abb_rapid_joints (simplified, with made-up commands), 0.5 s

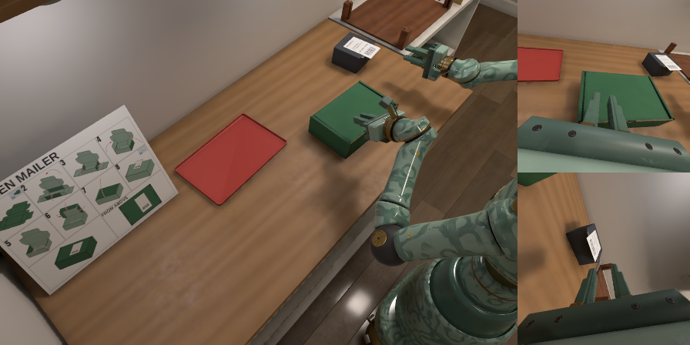R joints 50 49 -70 87 -31 -37 29, 653 -289 124, 98 11 -14, 14 0 99, 26. L joints 39 26 -54 115 22 -88 79, 543 90 146, 86 -12 -50, -15 -99 -1, 15. Torso joints 382. Base. Camera 121 834 989, 45 -38 -81, -65 -76 0
T_ROB_R: MoveAbsJ [49.6,48.8,-70.0,87.3,-30.6,-36.6,28.7], v10, fine, tool0;
T_ROB_R: g_MoveTo 26.0;
T_ROB_L: MoveAbsJ [38.9,25.8,-54.2,115.2,22.4,-88.0,79.1], v10, fine, tool0;
T_ROB_L: g_MoveTo 15.1;
Set_torso [381.7];
Set_base [0.0,0.0,0.0];

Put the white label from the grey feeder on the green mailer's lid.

T_ROB_R: MoveAbsJ [49.7,48.8,-70.0,87.5,-30.4,-36.8,28.5], v150, fine, tool0;
T_ROB_L: MoveAbsJ [38.8,26.0,-54.2,115.3,22.4,-87.9,79.1], v80, fine, tool0;
Set_base [45.2,-44.0,5.0];
